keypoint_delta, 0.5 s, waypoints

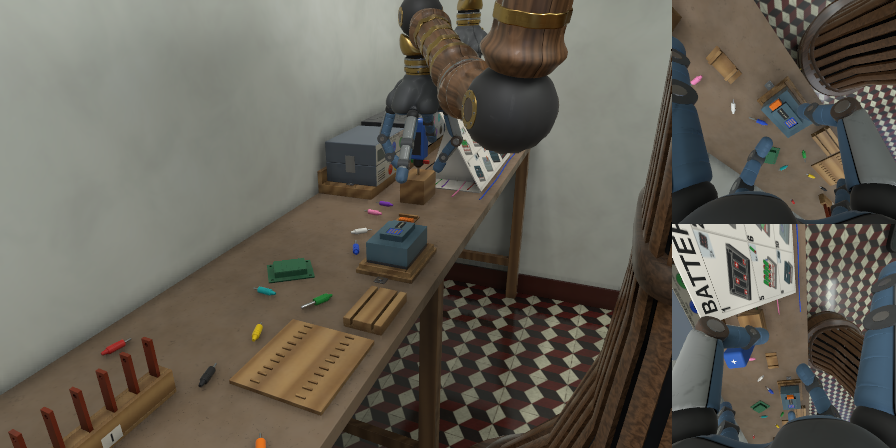R 328 234 1379, 0 100 0, 18 0 -98, 63, tips 0 -42 173, 143 0 160, 0 41 173, -145 0 159. L 155 302 1028, 0 100 1, 94 1 -35, 59, tips 0 39 179, 145 0 158, 0 -39 179, -146 0 158. Base. Camera 513, -2 39 92, 100 5 0

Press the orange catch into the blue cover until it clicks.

R500500500500500504501500495t500500500i503500497m500500500r499500498 L510501495504500497495501501t500500500i501500500m500500500r500500500 B500500500
